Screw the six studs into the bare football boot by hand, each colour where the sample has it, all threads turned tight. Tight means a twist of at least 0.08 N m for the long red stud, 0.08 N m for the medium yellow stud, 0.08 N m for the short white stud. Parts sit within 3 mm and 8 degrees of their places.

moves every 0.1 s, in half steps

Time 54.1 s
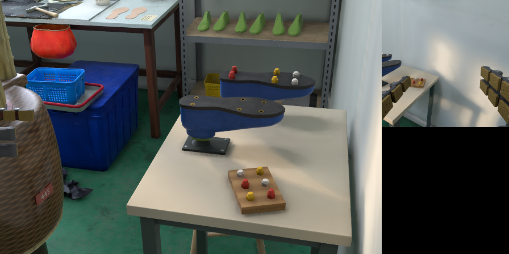C528 R428592425599507511512481403132e362488448

R499496503500500500460
R505500509490500503460
R515506517476498510460
R534514533459494520500
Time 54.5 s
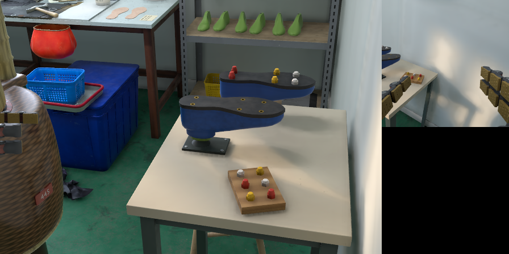C528 R430593426599513510514470406132e364486451

R552520548443488530500
R568528562433484533460
R577534570433480533460
R578536572438476533460
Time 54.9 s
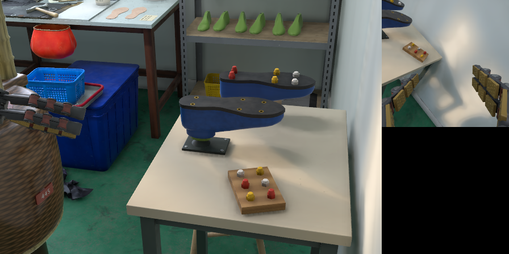C528 R446600439591539510535437431103e373478471

R574532565446474530460
R569530561449474528460
R567528560453472526460
R567528560454470525460
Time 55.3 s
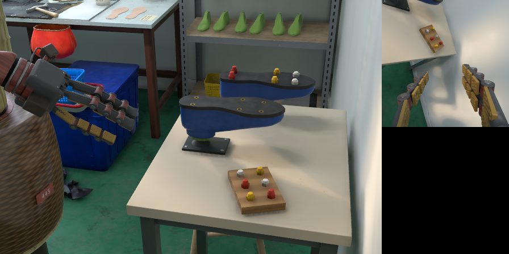C528 R462607452579561509560427466066e377475488

R568528559455466527460
R572530562456462529467
R575530562459460529500
R576530564461456528500
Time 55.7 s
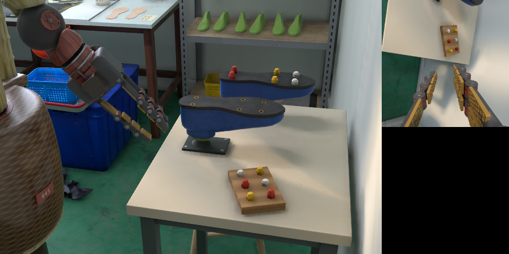C528 R478614466562578507578438506030e382475492

R576530564464454529500
R569526557469458526500e595496494
R555520544479466520500
R539512535485472514500
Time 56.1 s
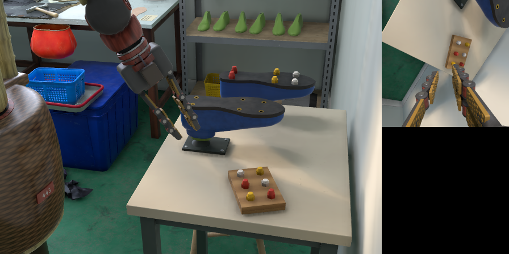C528 R491620477545589505581457540029e400473491

R531512533488474514500
R536510532488474514500e566506505
R542516535488470514500
R546516538487466517500
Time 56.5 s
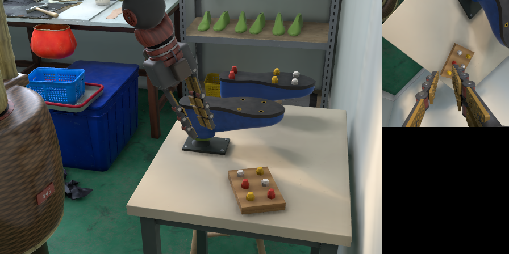C528 R500624484533594504575471560029e414474492

R550518540486464520500
R553524541486462523500
R560534550487450529500
R566544556487440533500
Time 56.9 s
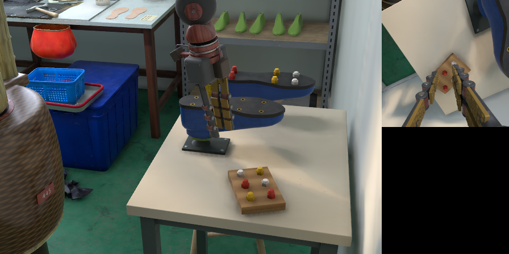C528 R512631494513599502555492583029e431481497

R557550548491434528500
R537550534495436519500
R514540515498446508500
R499526503500462500500
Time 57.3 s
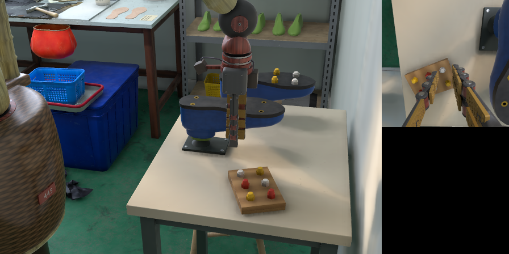C528 R520641501499600499516501599029e447494501

R495512499501482497500
R496502498502494499500
hold
hold
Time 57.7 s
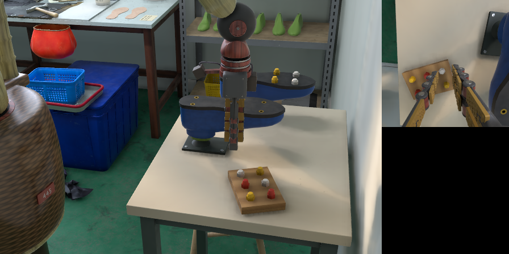C528 R520642501500600500510500599029e448496501

hold
hold
R495494499
R495492499
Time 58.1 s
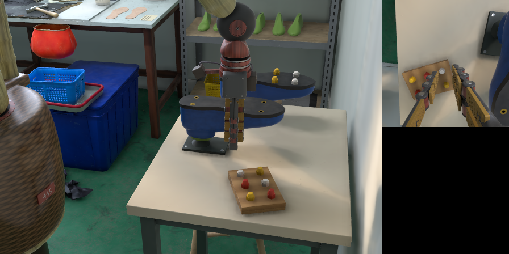C528 R519642501500600500511500599029e448495501

hold
R497494499
hold
hold
R501506497499494498500
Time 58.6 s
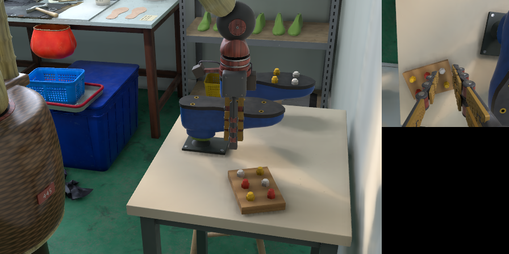C528 R519642500500600500510500599029e448495501

R505518492499486498500
R512536488500476500500
R517550485500468500500
R517556485500466500500
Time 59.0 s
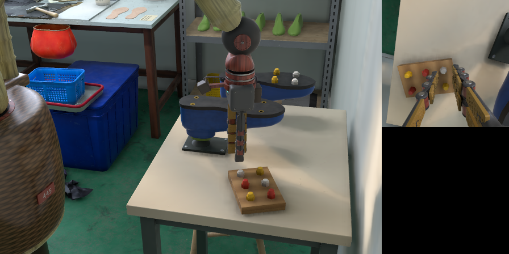C528 R523651498500600500491500600029e453501500

R512552488500466500500
R505544492499472498500
R498536497501480497500
R497522499501488497500
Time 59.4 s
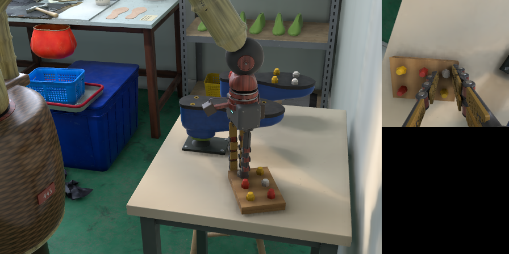C528 R524661497500600500473500596029e458508499

R497512499
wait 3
R497498499500500500471
hold
hold
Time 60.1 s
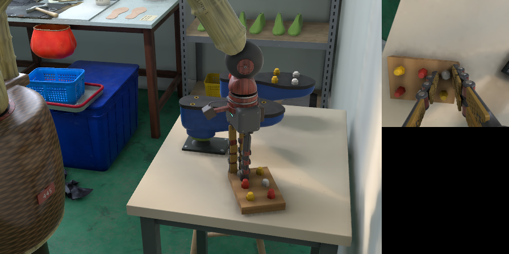C528 R524662497500600500472500596028e459509499

hold
hold
hold
hold
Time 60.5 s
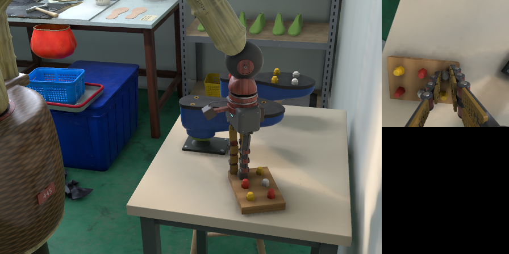C528 R524662497500600500472500596016e459509499

hold
hold
hold
R497492499
R497484499
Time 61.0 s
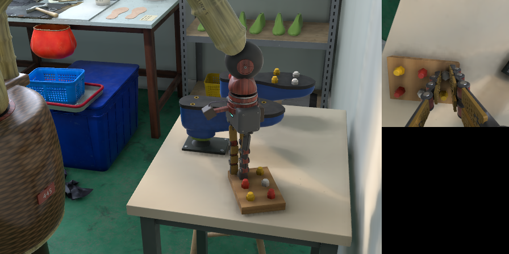C528 R524662497500600500472500596016e459509499

R497468499
R497454499
R499438503500488500500
R503426510500468500500
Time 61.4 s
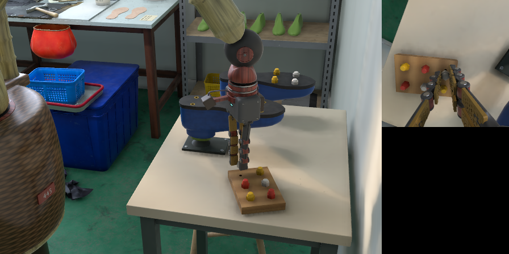C528 R524654497501600500469500595016e455504499

R509414518500440500500
R509410527499414503500
R514410538499396503500
R520414549500390500500
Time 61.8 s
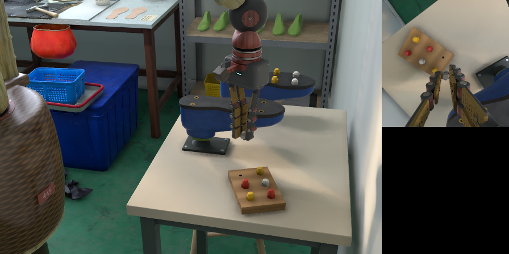C528 R527636503500600500422500563016e448496503

R523424558500388500500
R528440570501386502500
R533458578501384502500
R533476583500382500500
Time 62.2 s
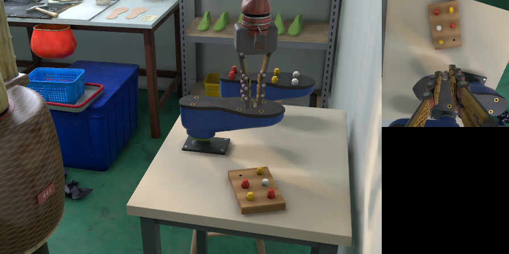C528 R533623518500600499401499485016e446494509

R532488581502384499500
R527492572502386499500
R522496559502388499500
R519496547502390499500
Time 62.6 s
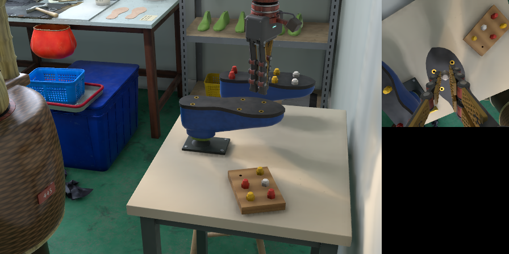C528 R539622533500600499445499417016e450498517

R512496535503402501500
R507496524502424499500
R503498512502452499500
R500496504
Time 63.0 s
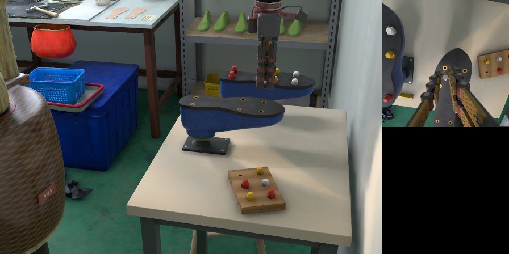C528 R542622539500600500498500400016e451501520

R498496501500496500500
R497496499
hold
R496502498
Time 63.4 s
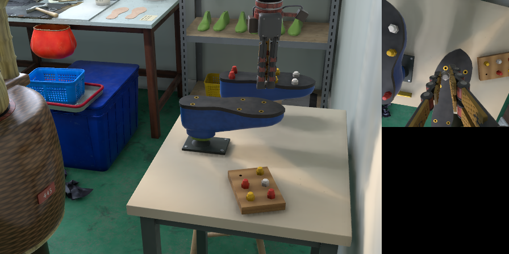C528 R542622539500600500500500400016e451501520

R496514498
R496526498
R497534499
R496532500
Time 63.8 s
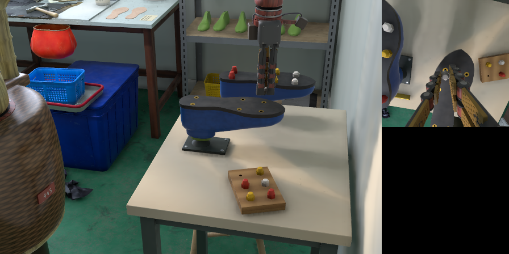C528 R542627539500600500500500400016e453503520

R496528500
R496518498
R496512498
R497504499
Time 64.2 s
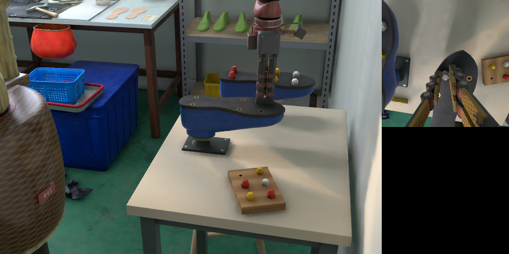C528 R542632539500600500500500400016e455505520

hold
hold
R497502499500546500500
R497502499500592500500
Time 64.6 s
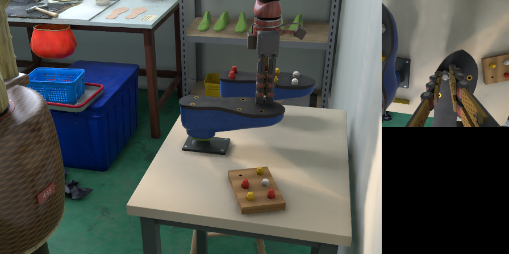C528 R542632539500600500488500401016e455506520

R497502499500614500500
R496502498499616498500
R496500498499616498500
R495500499500616500500
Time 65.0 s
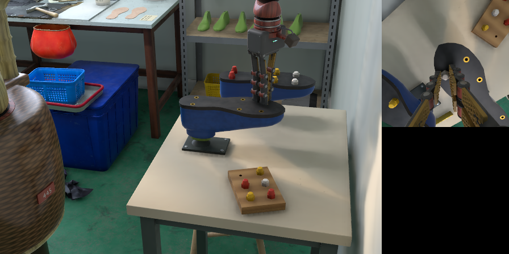C528 R542632539501600500419500441016e455506520

R495500499500616500500
R495500499500616500500
R495500499500616500500
R495500499500616500500
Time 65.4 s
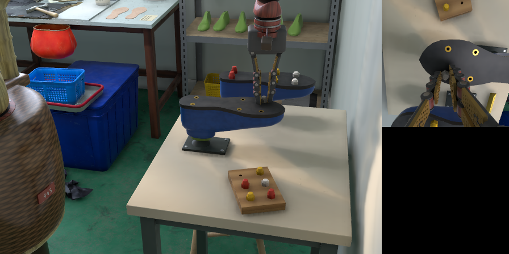C528 R542633539500600500402501521016e455506520

R493500500500616500500
R493498500500618500500
R493498500502618499500
R493498500502616499500
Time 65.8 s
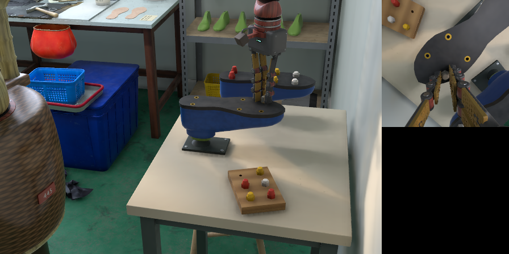C528 R542633539501600500450501587016e454506520

R493498500500616500500
R494498501501616502500
R494498501501616502500
R494498501500616500500
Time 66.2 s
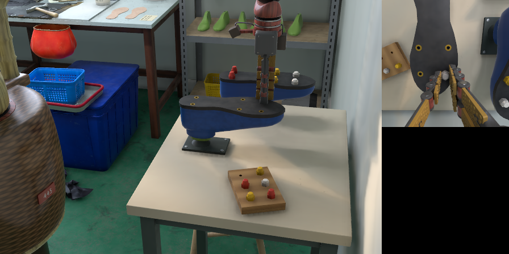C528 R542633539500600500531500595016e454506521

R494496501502616499500
R494496501502616499500
R495496503502616499500
R495496503502616499500
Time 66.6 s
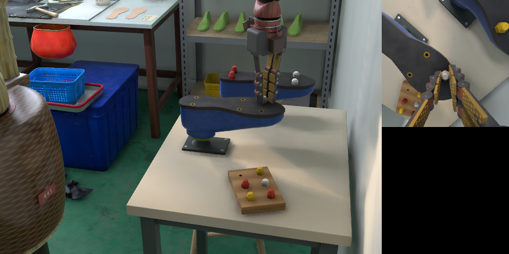C528 R542633539501600499591500541016e454506521

R495496503502616499500
R497496502502616499500
R497496502502616499500
R497496502502616499500
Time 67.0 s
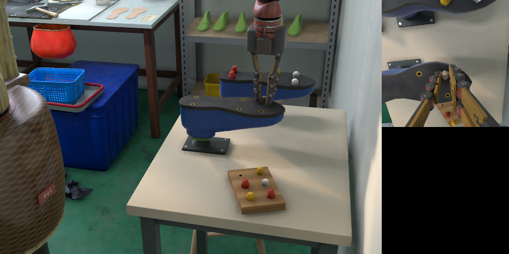C528 R542633539500600499592499460016e454506520

R497494502502618499500
R497494502502610499500
R497494502502570499500
Re515506502
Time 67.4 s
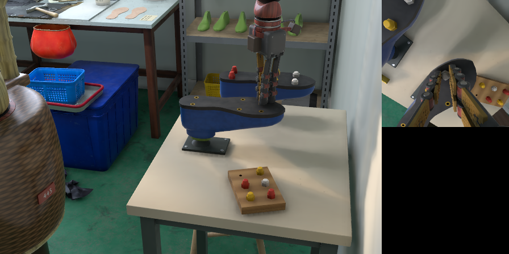C528 R542633539500600500543500410016e454506520

Re515506502
hold
hold
R497494502500502500510
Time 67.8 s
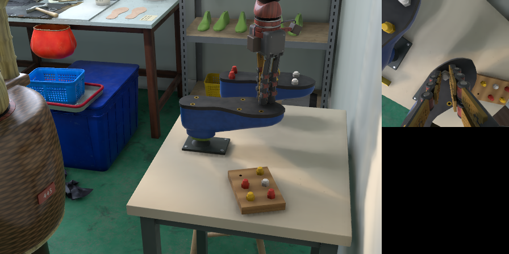C528 R542633539500600500541500409016e454506520

R497494502502502499509
R498494501502500499500
hold
hold
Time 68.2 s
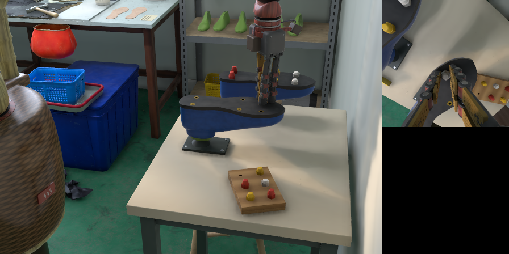C528 R542632539500600500541500409022e454506521

R497496499
R496496498500492500500
R496496498500454500500
R497496499500412500500
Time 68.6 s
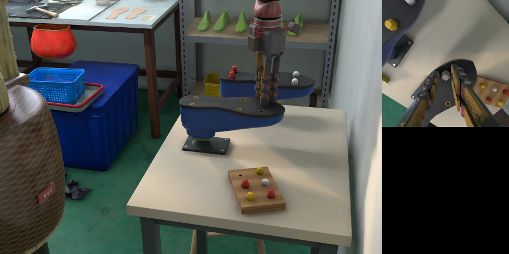C528 R542632539500600500553500415025e454506520

R496496500500390500500
R496496500500386500500
R497496499500384500500
R497496499500384500500
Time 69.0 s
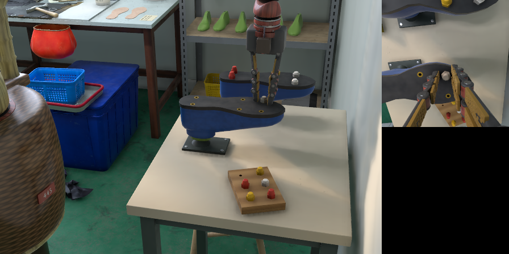C528 R542632540500600500598500480025e454506521

R496496498500386500500
R496496498500386500500
R496496498500384500500
R497496499500384500500
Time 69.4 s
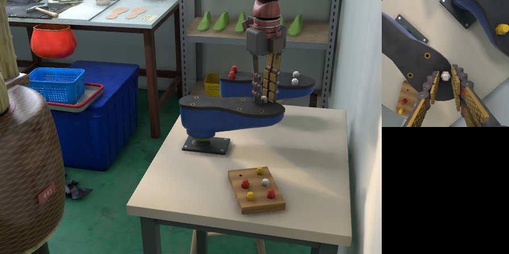C528 R542633539500600500580500560025e454506520

R497496499500386500500
R497496499500386500500
R497496499500386500500
R496496498500384500500
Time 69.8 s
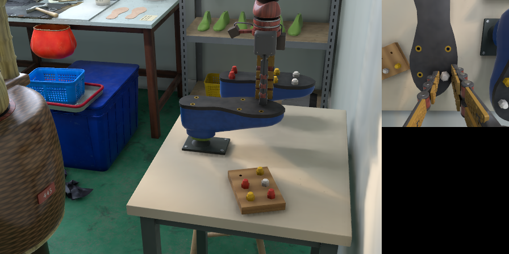C528 R542633539501600500510500600025e454506520

R496496498500384500500
R496496498500386500500
R497496499500386500500
R497496499500384500500
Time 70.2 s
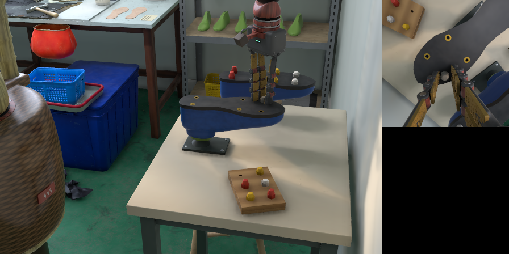C528 R542633539500600500432500574025e454506520

R497498499500384500500
R497498499500394500500
R497496499500432500500
R497494499499474498500
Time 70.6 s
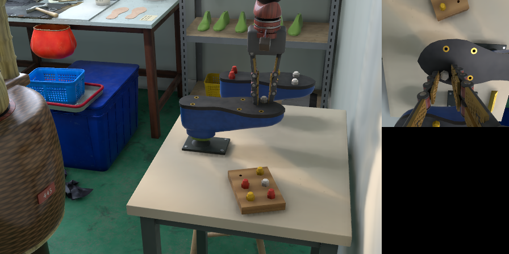C528 R542633539500600500401500512025e454507520

hold
hold
R497498499500500500475
hold
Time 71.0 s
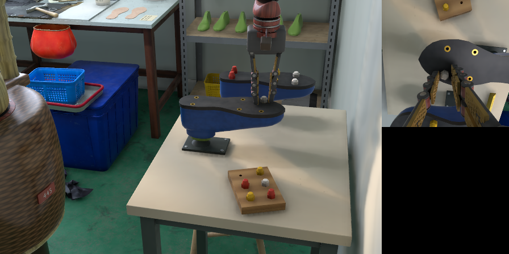C528 R542633539501600500401501510025e454506520

hold
hold
R496494498
hold
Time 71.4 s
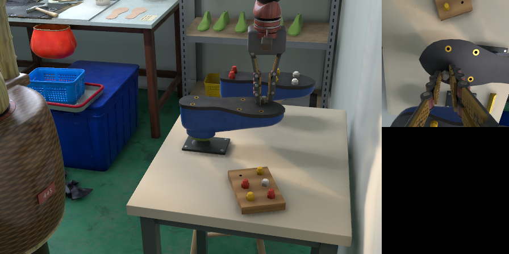C528 R542633539501600500401501510016e454506520

hold
hold
R495494499500508500500
R495494499500546500500
